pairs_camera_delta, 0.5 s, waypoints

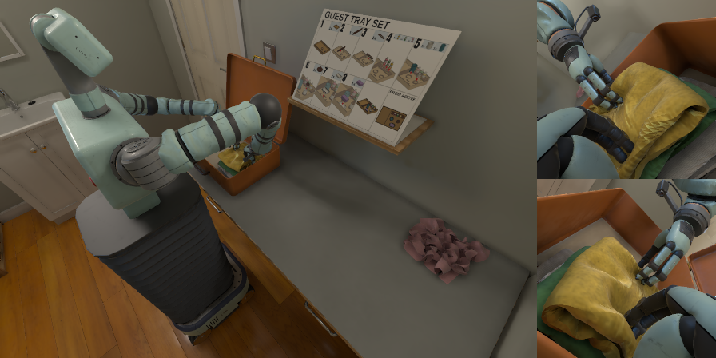R -80 -77 1115, 5 67 74, -53 -62 59, 29, tips 13 21 104, 18 62 105, 3 63 105. L -177 -157 1207, 18 76 63, -71 -35 62, 34, tips 12 -16 105, 18 -63 105, 3 -63 105. Base. Camera 836, -7 -69 -72

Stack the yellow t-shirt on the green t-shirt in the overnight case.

R: position x=+19 y=-17 z=-55 rotation rx=+0.0 ry=+3.1 rz=+3.4 grip=+11 thumb thumb_x=-1 thumb_y=-11 thumb_z=+0 index index_x=+0 index_y=+1 index_z=+0 middle middle_x=+0 middle_y=+1 middle_z=+0 | L: position x=-27 y=-46 z=-12 rotation rx=+1.0 ry=-3.0 rz=-1.6 grip=+6 thumb thumb_x=+0 thumb_y=+3 thumb_z=+0 index index_x=+0 index_y=-2 index_z=+0 middle middle_x=+0 middle_y=-2 middle_z=+0 | base forward=+0 left=+0 turn_left=+0.0
